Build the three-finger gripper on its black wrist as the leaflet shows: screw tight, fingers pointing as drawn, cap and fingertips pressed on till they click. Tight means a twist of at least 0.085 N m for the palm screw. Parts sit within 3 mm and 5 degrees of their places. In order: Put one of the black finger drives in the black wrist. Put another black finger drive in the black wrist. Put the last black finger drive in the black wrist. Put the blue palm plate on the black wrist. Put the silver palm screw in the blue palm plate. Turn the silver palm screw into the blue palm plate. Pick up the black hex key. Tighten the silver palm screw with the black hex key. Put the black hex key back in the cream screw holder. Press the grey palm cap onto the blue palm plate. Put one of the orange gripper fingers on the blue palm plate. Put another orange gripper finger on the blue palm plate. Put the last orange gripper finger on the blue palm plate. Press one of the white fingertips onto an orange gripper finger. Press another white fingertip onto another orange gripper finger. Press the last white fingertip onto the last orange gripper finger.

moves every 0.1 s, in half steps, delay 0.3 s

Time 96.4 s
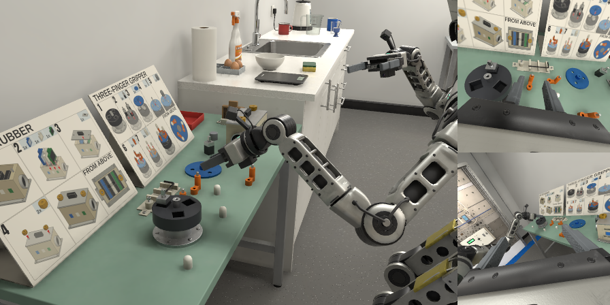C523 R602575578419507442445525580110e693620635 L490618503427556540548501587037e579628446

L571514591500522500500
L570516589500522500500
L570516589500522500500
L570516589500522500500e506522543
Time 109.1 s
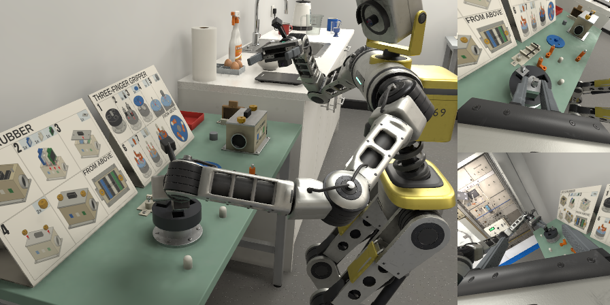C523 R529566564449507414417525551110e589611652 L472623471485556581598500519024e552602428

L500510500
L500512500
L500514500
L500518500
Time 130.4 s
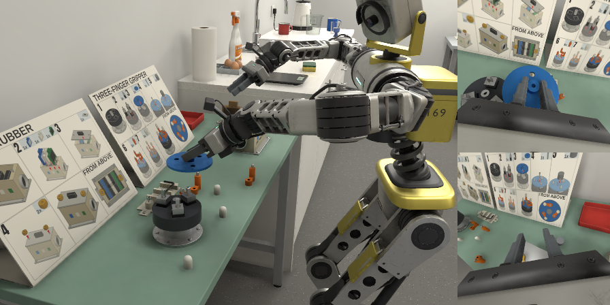C523 R503604617422558476471501596037e610575665 L474614501424557531537499593023e548562426

L484512438498508499500
L491522459
L494524478499502502500
L499518491
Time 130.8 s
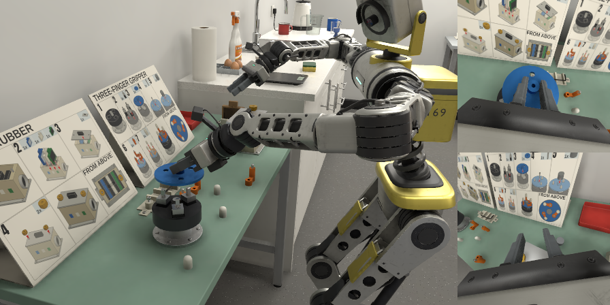C523 R504604617422558476471501596037e610575665 L470614483427557537545499589023e561565416

L499506497500502500500
hold
hold
hold
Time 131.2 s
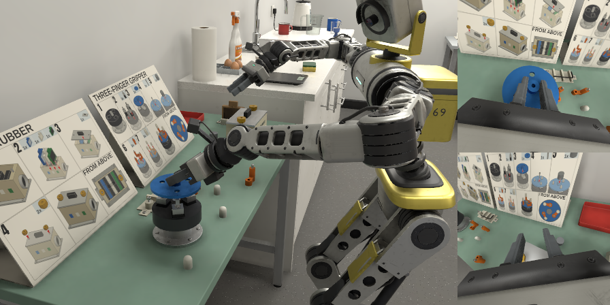C523 R503604617422558476471501596037e610575666 L469618478427557538546500589023e563567414

L503506499
L503512499
L503514499
L500510500
L500510500
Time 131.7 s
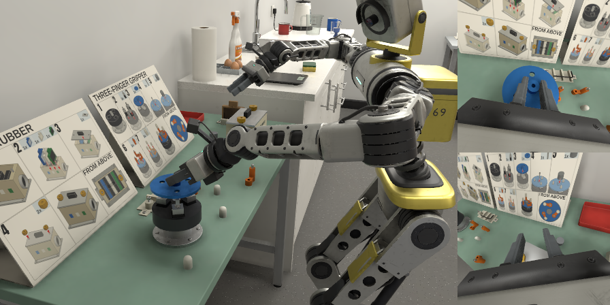C523 R504604617422558476471501596037e610575665 L469618478428557538547500588023e563567414

L500510500
L500512500
L500514500
L500516500
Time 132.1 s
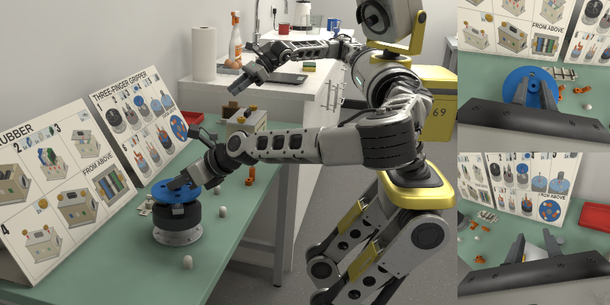C523 R503604617422558476471501596037e610575665 L469621478428557538547500588023e563568414

L500514500
L502514501
L502510501
L500506500
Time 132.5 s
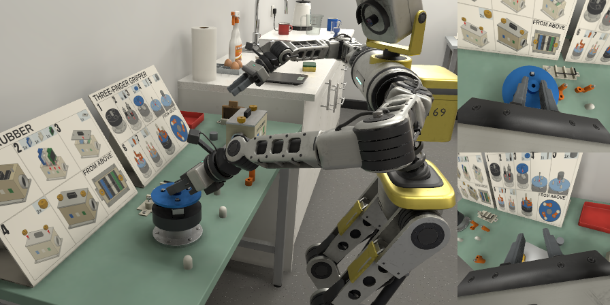C523 R503604617422558476471501596037e610575665 L469624478428557538547500588023e562569415

hold
hold
L500500500
L500500500500500500510
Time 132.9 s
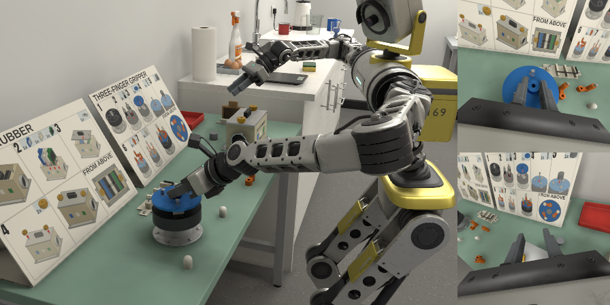C523 R504604617422558476471501596037e610575665 L469626478427557539547500588023e562570415

hold
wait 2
L503496499
L508484497
L514470493500498500500
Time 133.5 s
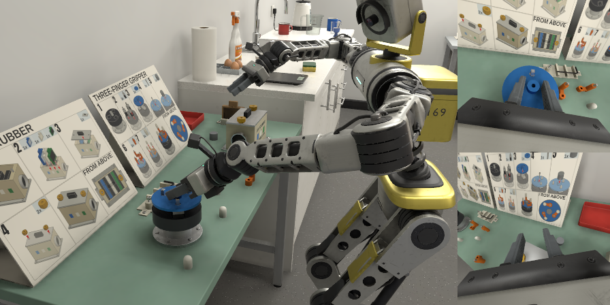C523 R504604617422558476471501596037e610575665 L469626478427557539547500588033e562570415

L521458485500494496500
L528454479500490489500
L533464472501484481500
L535478467500478474500
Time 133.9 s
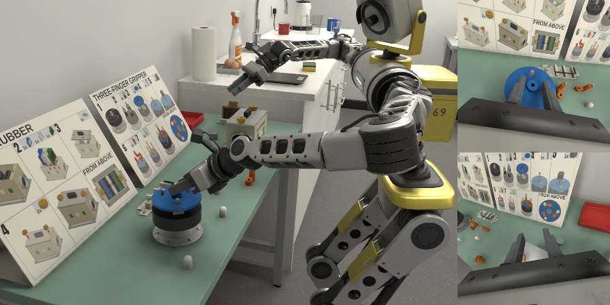C523 R504604617422558476471501596037e610575665 L471622477427557538546500589033e564570414

L535490462499476471500
L533496462500476472500
L532500463500476472500
L531504465500476472500
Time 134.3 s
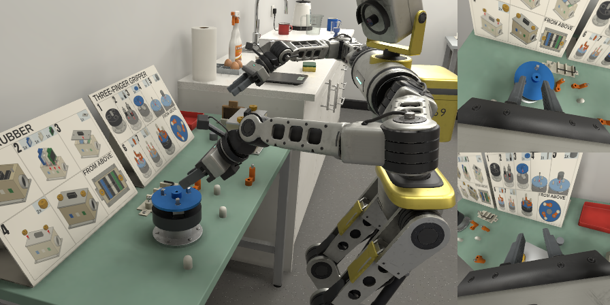C523 R504604617422558476471501596037e610575665 L478615471432568528533494594033e571568411

L529504464500476472500
L530504463499474471500
L530506463499474471500
L532506463500476472500
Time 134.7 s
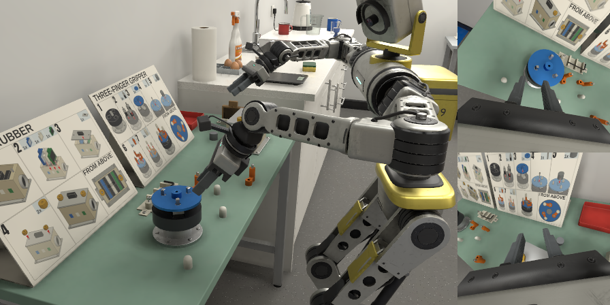C523 R504604617422558476471501596037e610575665 L485615463443581518514488598033e574568410

L533504462500476474500
L535504462500478474500
L531502465499480476500
L527500470499484480500
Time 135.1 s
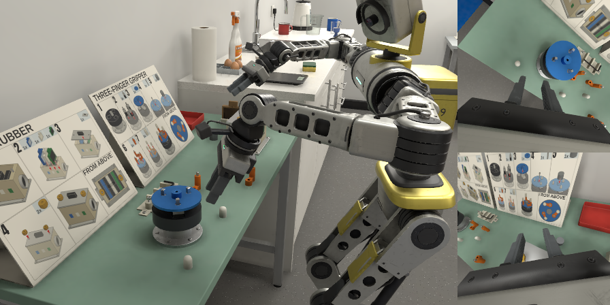C523 R504604617422558476471501596037e610575666 L492616455459591509493488599033e574568410

L522500477499488487500
L516500481499492491500
L509498489
L503498497501498498500
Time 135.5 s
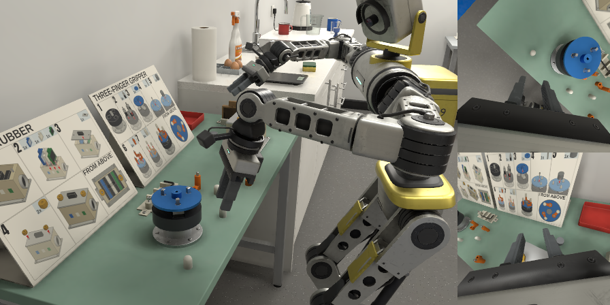C523 R504604617422558476471501596037e610575665 L498616448473596504478490597033e575568409

L500500500
hold
hold
hold
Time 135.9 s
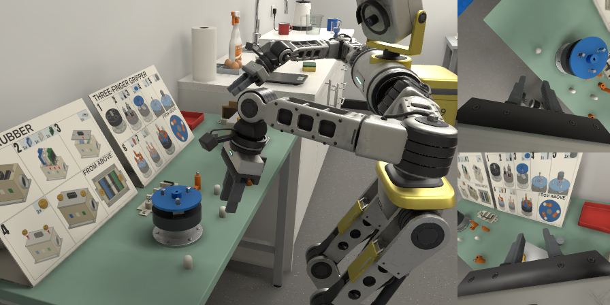C523 R504604617422558476471501596037e610575665 L500616446476597503475491596033e576569409

B501500496
B507500483
B516500466
L497502503 B524499450
R499502502 B529498439
L498500504 B532498434
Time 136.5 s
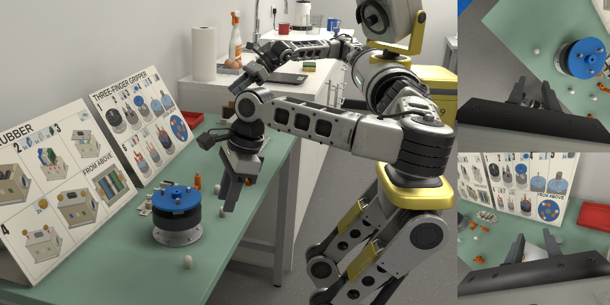C523 R504604619421558478473501596037e611575666 L498616448475597504477491597033e573568410

B531498435
B528499442
B522499453
B514499469
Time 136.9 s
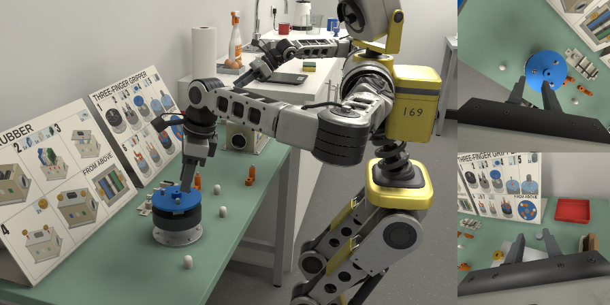C523 R509604640419558491490501599037e622575667 L473616472477597508493491599033e541568421

L502498496 B506500486
R501498498 B500500487
R499498497502500501500 L502500496 B499500473
B499500456
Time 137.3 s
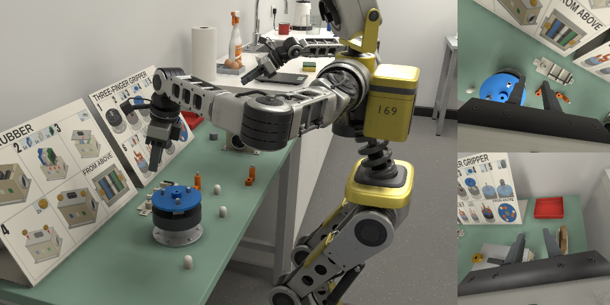C523 R515605656419558503504501600037e631575666 L456617495478597511508491599033e516568435

R501502503 L500500504 B500500450
B501500455
B501500470
hold
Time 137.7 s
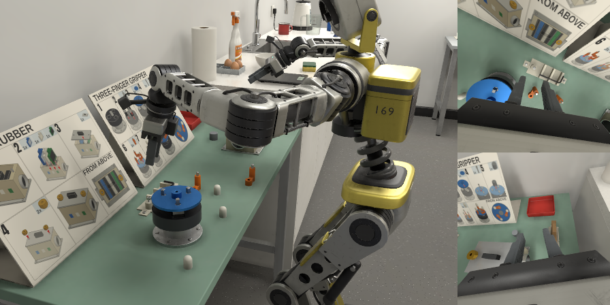C523 R524604661419558509512500599037e641575663 L453616505479597513515491598033e508568441

R498500499 L500500496
hold
hold
hold
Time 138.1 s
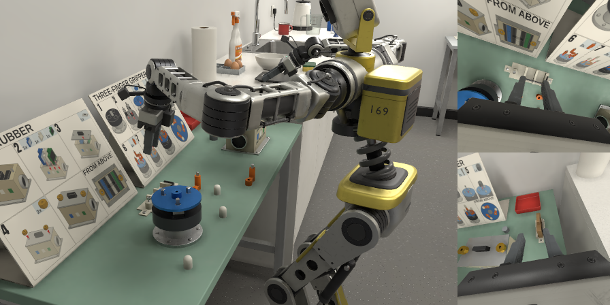C523 R536604667420558517521501598037e652575658 L450616519480597514524491597033e499568450

hold
L499516491497496497500
L499534482497492492503
L496548473494488487500
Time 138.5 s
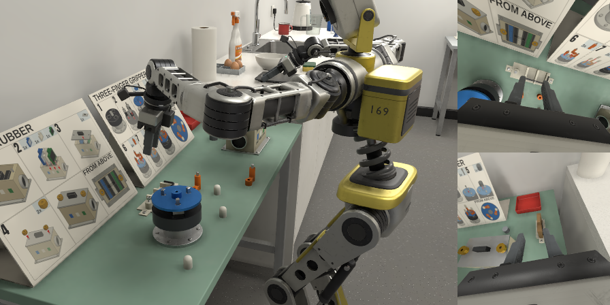C523 R535604667420558517521500598037e651575658 L450616518480597514524491597033e499569449

L496552468492484484500
L498554467490482483500
L499554470490482483500
L499548476493484486500
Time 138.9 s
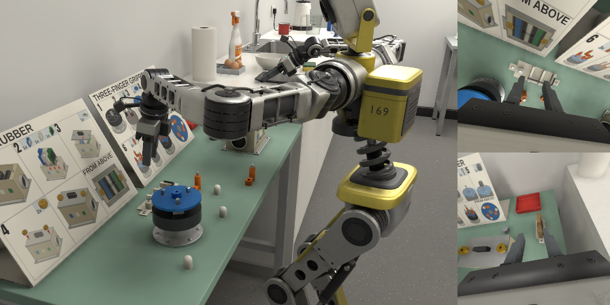C523 R535604667420558517521500598037e651575658 L449624514486599510517493598036e499569449

L499542482494488489500
L500534489495490491500
L500528494496494494500
L501516498
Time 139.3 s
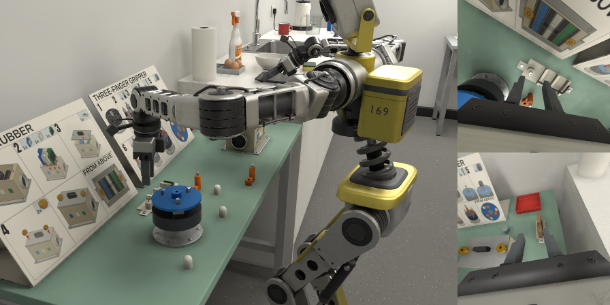C523 R535604667420558517521500598037e651575658 L449635508497600502504498600036e497570451

L500506500500498500500
hold
hold
L500512500
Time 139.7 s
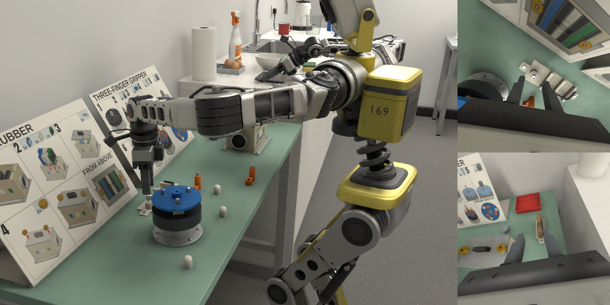C523 R535604667420558517521500598037e651575658 L449640507500600500500500600036e495570453

L500524500
L500526500
L500522500
L500518500
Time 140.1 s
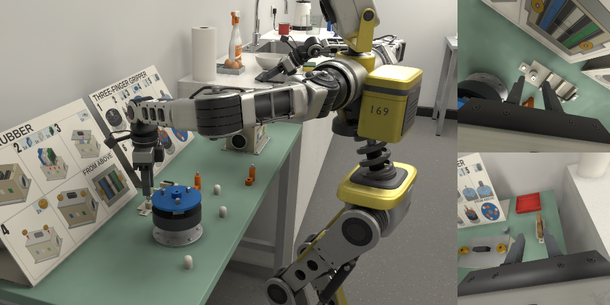C523 R535604667420558517521500598037e651575658 L449641507500600500500500600036e495570453

L500516500
hold
hold
hold
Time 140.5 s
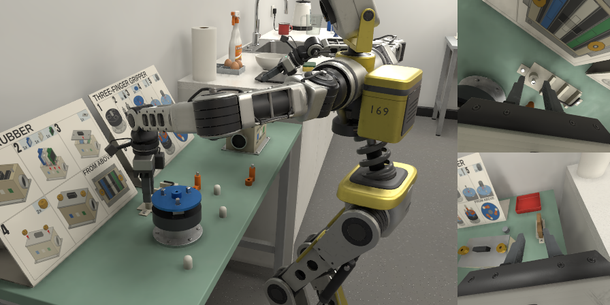C523 R535604667420558517521500598037e651575658 L449646507500600500500500600036e495571454

L500500500500502500464
hold
L500500500500500500500
hold
hold
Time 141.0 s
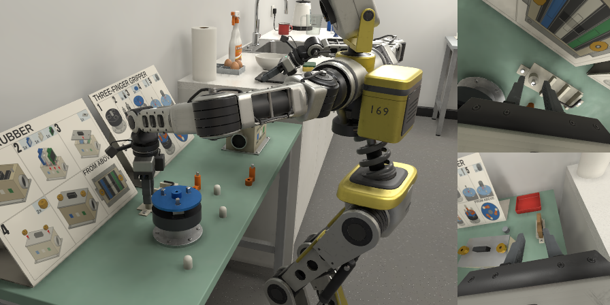C523 R535604667420558517521500598037e651575658 L449647507500600500500500600027e494571454

hold
L500488500
L500474500
L500460500
L503450497
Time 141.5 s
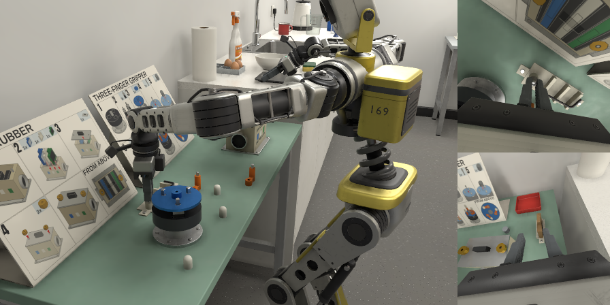C523 R535604667420558517521500598037e651575658 L449647507500600500500500600009e494571454

L509434489
L519422475
L529422460
L539430447
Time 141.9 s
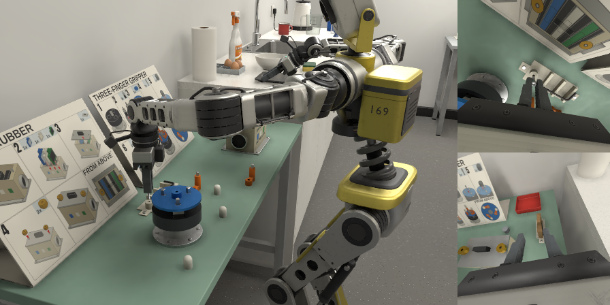C523 R535604667420558517521500598037e651575658 L449639506500600500500500600009e496570453

L544440438
L549446433
L549454431e554540468
L548464435
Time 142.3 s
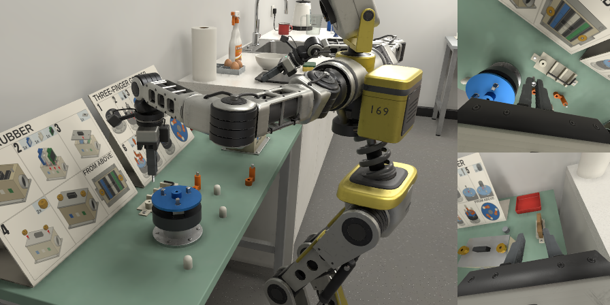C523 R535604667420558517521500598037e651575658 L455623499500600500500500600009e504572445

L541482446
L533500455
L523514470e535504484
L511522483e527494487
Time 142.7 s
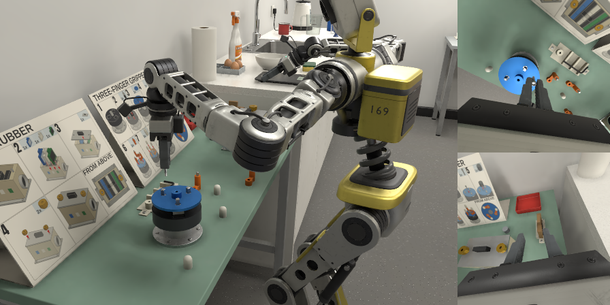C523 R535604667420558517521500598037e651575658 L465612485499600501500499600009e515580437

L505516493e516492492
L501506498e509494495
hold
hold
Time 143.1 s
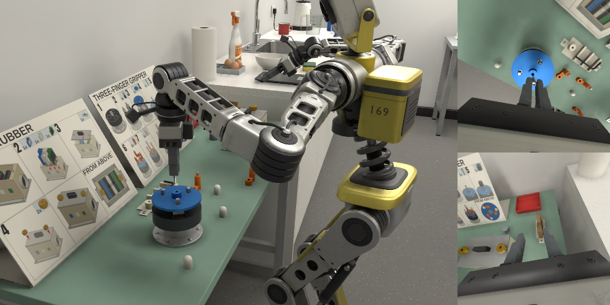C523 R535605667420558517521500598037e651575658 L470614478500600500500500600009e523583434

hold
hold
L502510501
L504518502
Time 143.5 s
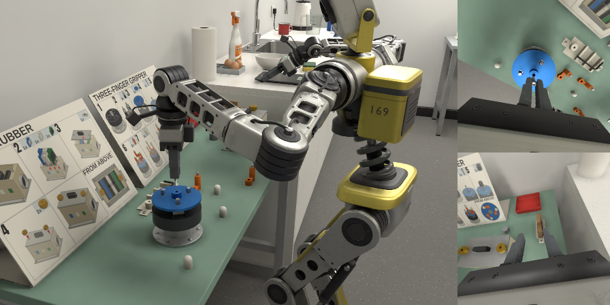C523 R535604667420558517521500598037e651575658 L471615477500600500500500600009e524582433

L502518501
L500512500
L500510500
L500512500
L500516500
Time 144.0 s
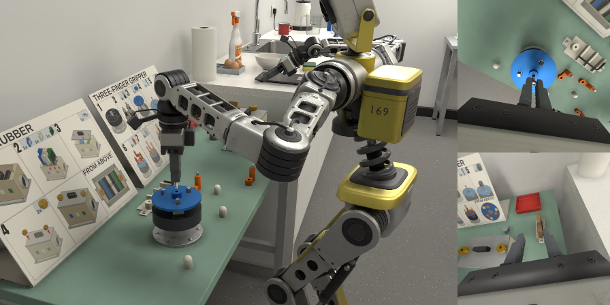C523 R535604667420558517521500598037e651575658 L471618477500600500500500600009e524582433

L500518500
L500518500
L500516500
L500514500
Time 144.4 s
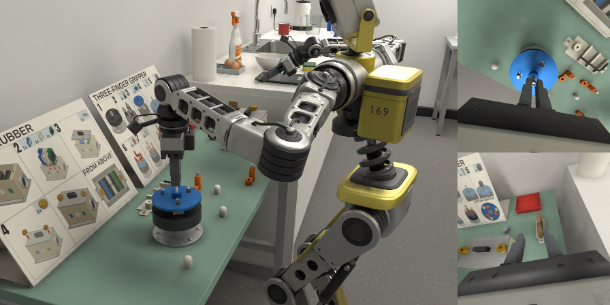C523 R535604667420558517521500598037e651575658 L471621478500600500500500600009e525582433

L500510500
hold
hold
hold
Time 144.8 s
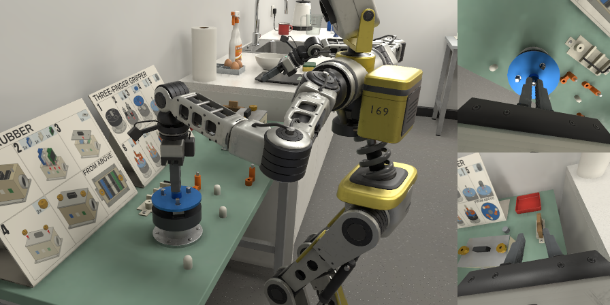C523 R535604667420558517521500598037e651575658 L471624477500600500500500600009e526582433

hold
L500502500500508500500
L500502500500546500500
L500502500500586500500e503504499
L500502500500606500500
L500502500500612500500
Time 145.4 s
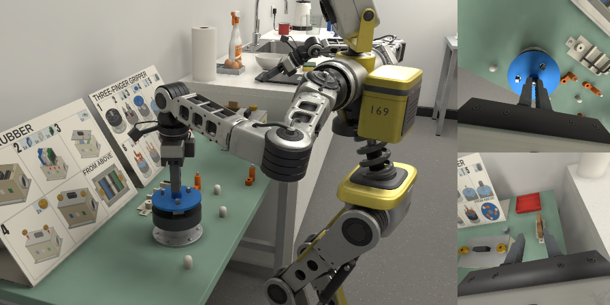C523 R535604667420558517521500598037e651575658 L471624477500600500501500600009e526582432

L500502500500612500500e500500500
L500502500500612500500
L500502500500612500500e503504499
L500502500500612500500
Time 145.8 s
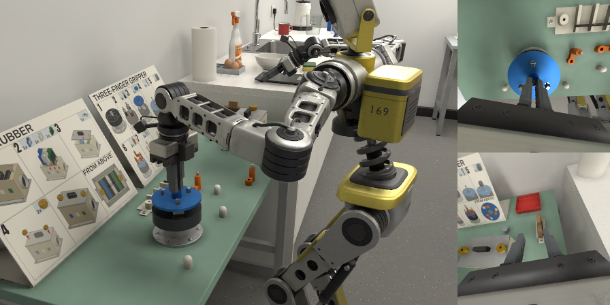C523 R535604667420558517521500598037e651575658 L471624477500600500566500575009e526581432

L500502500500610500500
L500502500500610500500e500500500
L500502500500612500500
L500502500500612500500e503504499
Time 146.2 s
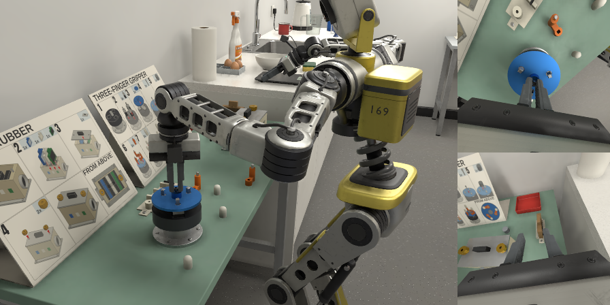C523 R535604667420558517521500598037e651575658 L471624477500600500600500503009e526582432

L500502500500610500500
L500502500500610500500
L500502500500610500500e500502500
L500502500500610500500
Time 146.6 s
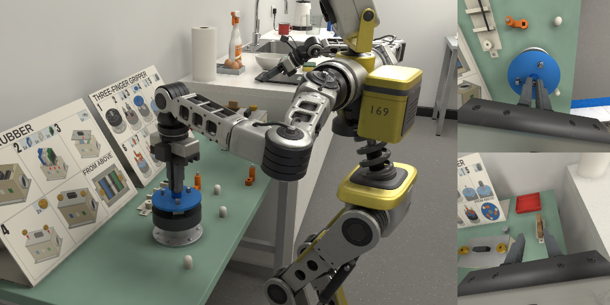C523 R535604667420558517521500598037e651575658 L471624477500600500570500429008e526582432

L500502500500610500500
L500502500500602500500e500500500
L500502500500566500500
L500502500500526500500
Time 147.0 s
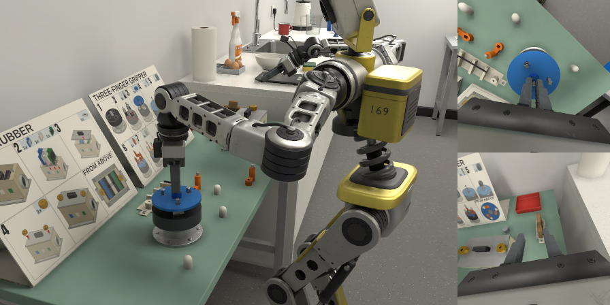C523 R535605667420558517521500598037e651575658 L471624477500600500497500400008e526581432

hold
L500502500500500500500
hold
hold
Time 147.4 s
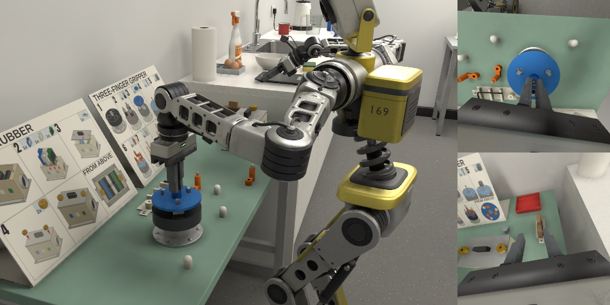C523 R535604667420558517521500598037e651575658 L471624477500600500450500414008e526581432

L500502500500500500510
hold
hold
L500500500500498500500
L500500500500476500500
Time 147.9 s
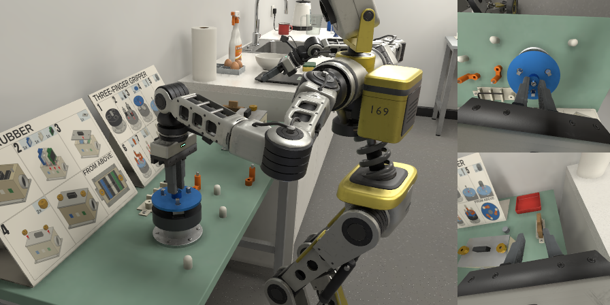C523 R535604667420558517521500598037e651575658 L471625477500600500449500414018e526581432

L498500499500434500500
L498500499500404500500e500504500
L500500500500396500500
L500500500500394500500
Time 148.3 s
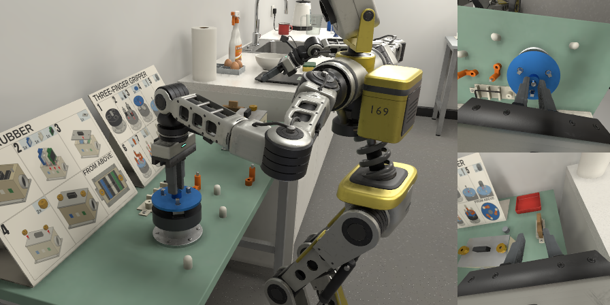C523 R535604667420558517521500598037e651575658 L471625477500600500460500408018e526581432

L500500500500394500500e503502499
L500500500500394500500
L500500500500394500500
L500500500500394500500e500504500
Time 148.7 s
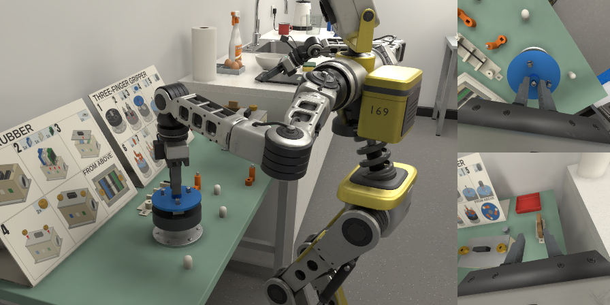C523 R535604667420558517521500598037e651575658 L471625477500600500535500406018e526581432

L500500500500394500500
L500502500500394500500
L500500500500396500500e503502499
L500500500500396500500
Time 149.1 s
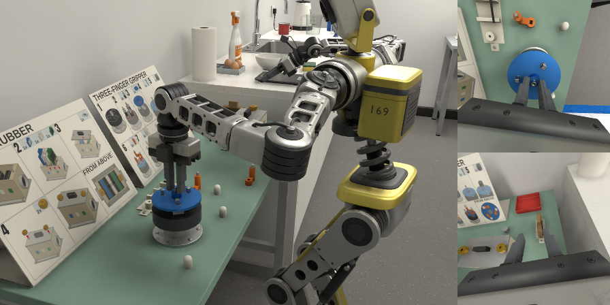C523 R535605667420558517521500598037e651575658 L471625477500600500591500458018e526581432

L500500500500394500500
L500502500500394500500e500502500
L500500500500394500500
L500500500500394500500e497506503
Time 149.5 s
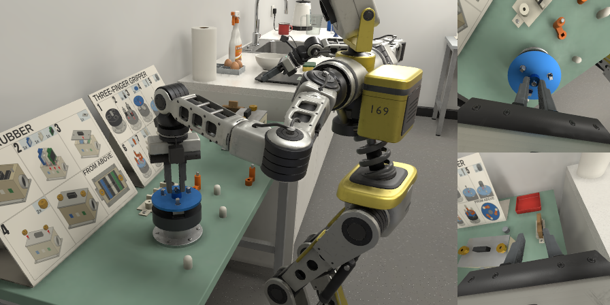C523 R535604667420558517521500598037e651575658 L471625477500600500594500534018e526582432

L500500500500394500500
L500500500500394500500
L500500500500394500500e500500500
L499500502500394500500
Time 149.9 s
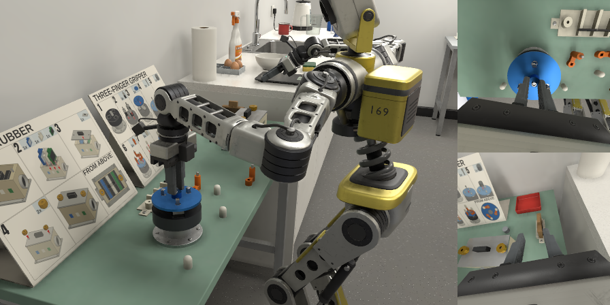C523 R535604667420558517521500598037e651575658 L471625477500600500543500590018e526582433

L500500500498394499500e497502501
L500500500498394499500
L500500500500394500500e503504499
L500502500500394500500
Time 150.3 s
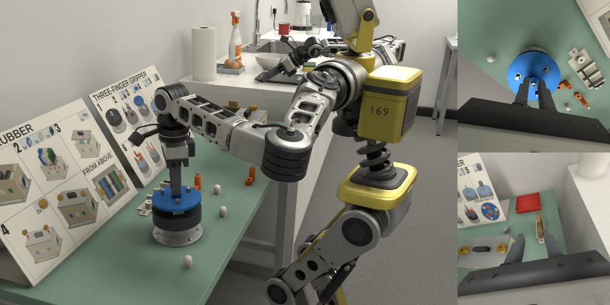C523 R535605667420558517521500598037e651575658 L471625477500600500476500597018e526582432

L500500500500394500500
L500500500500394500500e503504499
L500500500500394500500
L500500500500396500500
